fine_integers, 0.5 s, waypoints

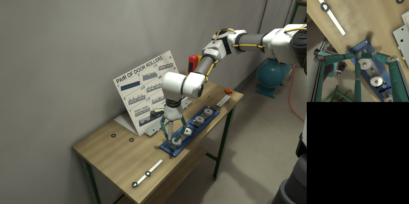R 428 -256 67, 0 0 -100, -20 -98 0, 22, tips 0 -18 199, 14 8 199, -15 8 199. Base. Camera 480 452 801, 3 -80 -60, -100 -3 -1
42800,-25593,6681,-31245,3217,79,2160,0,-1799,19872,1422,838,19872,-1498,827,19900,0,0,0

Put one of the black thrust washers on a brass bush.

52422,-12840,4955,-31338,1770,-21,2371,0,-1789,19933,1585,931,19920,-1600,924,19949,-2,-6,-3
